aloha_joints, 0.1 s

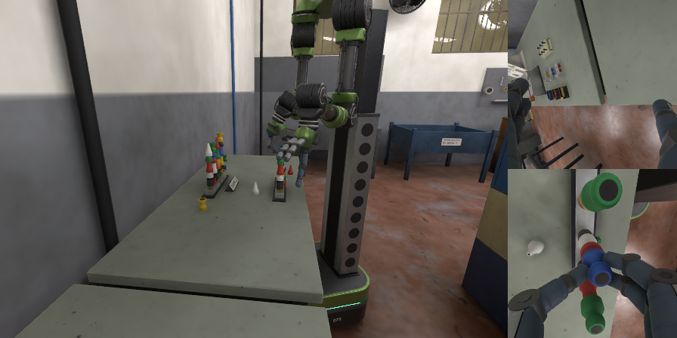R joints -60 0 105 -29 -92 -113, 304 103 188, -14 4 -99, -97 18 15, 13, tips 0 -11 143, 12 20 147, -12 18 146. L joints 43 -6 116 0 -105 0, 404 523 242, 52 49 -70, -51 -47 -72, 126, tips 0 75 145, 12 -74 147, -12 -74 147. Torso joints 800. Base. Camera 661 1187 462, -20 -93 -29, -98 21 0
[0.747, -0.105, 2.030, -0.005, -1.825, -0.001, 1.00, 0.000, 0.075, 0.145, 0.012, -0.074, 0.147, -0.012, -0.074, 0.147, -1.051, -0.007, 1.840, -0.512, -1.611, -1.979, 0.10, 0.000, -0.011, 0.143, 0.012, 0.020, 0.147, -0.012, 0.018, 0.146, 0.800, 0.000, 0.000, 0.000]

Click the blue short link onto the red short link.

[0.747, -0.104, 2.034, -0.005, -1.830, -0.001, 1.00, 0.000, 0.075, 0.145, 0.012, -0.074, 0.147, -0.012, -0.074, 0.147, -1.056, -0.010, 1.853, -0.520, -1.626, -1.983, 0.00, 0.000, 0.001, 0.138, 0.012, 0.005, 0.142, -0.012, 0.004, 0.141, 0.799, 0.000, 0.000, 0.000]
